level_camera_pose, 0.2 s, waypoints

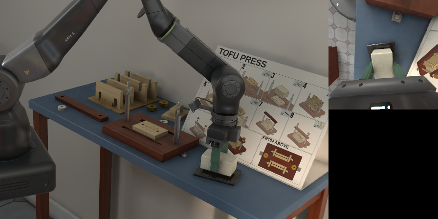R 191 664 1237, 0 100 0, 43 0 90, 48. Camera 698, 3 39 92, 100 -7 0
R548666559500600500543500590048

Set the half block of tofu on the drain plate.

R547655560500600500543500590046
